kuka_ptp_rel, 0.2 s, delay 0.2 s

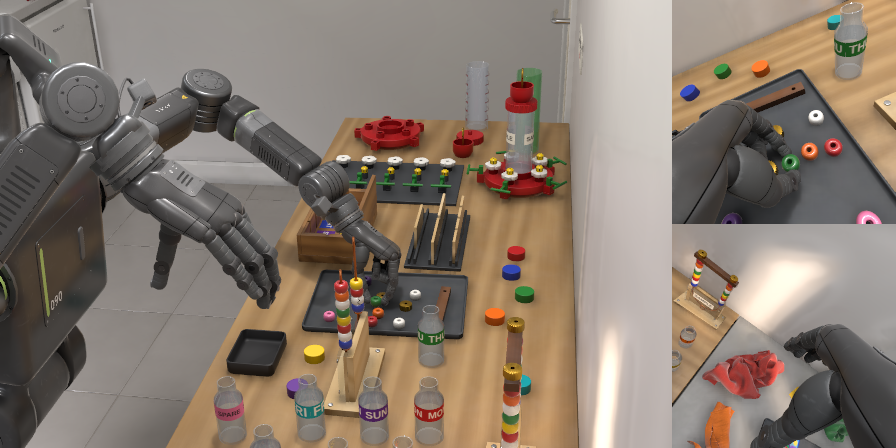R joints 133 58 -77 98 -88 103 -140, 436 -302 432, 0 0 -100, 100 0 0, 96, tips 15 -12 123, 21 106 124, 4 106 125, -13 107 122, -28 104 102. L joints 107 77 -123 106 80 -28 40, 487 336 26, -1 -34 -94, -100 1 1, 7, tips 15 -31 124, 16 -62 125, 6 -45 63, -10 -42 56, -22 -42 51. Torso joints 233. Base. Camera 745 -1081 914, -20 87 -46, 98 20 -5

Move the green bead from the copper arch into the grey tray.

L: PTP_REL {A1 0.00, A2 -0.09, A3 0.05, A4 -0.05, A5 0.02, A6 -0.04, A7 0.05}
L: GRIP(0.0)
